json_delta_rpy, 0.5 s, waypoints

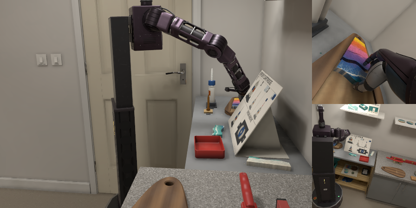R 563 -126 892, 14 18 -97, 61 76 23, 34, tips 12 7 104, 13 71 106, 6 36 62, -8 34 55, -18 33 50. Base. Camera -223 -1581 1330, 18 95 -26, 98 -20 -3

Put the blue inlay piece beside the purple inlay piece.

{"arm": {"position": {"x": 4.1, "y": 9.6, "z": 0.6}, "rotation": {"roll": 0.1, "pitch": 0.0, "yaw": 0.0}, "grip": 0.42, "thumb": {"thumb_x": 0.1, "thumb_y": 0.6, "thumb_z": 0.0}, "middle": {"middle_x": 0.0, "middle_y": 0.2, "middle_z": -0.1}, "ring": {"ring_x": 0.0, "ring_y": 0.0, "ring_z": 0.1}, "little": {"little_x": 0.2, "little_y": 0.2, "little_z": 0.1}}, "base": {"forward": 0.0, "left": 0.2, "turn_left": 0.0}}
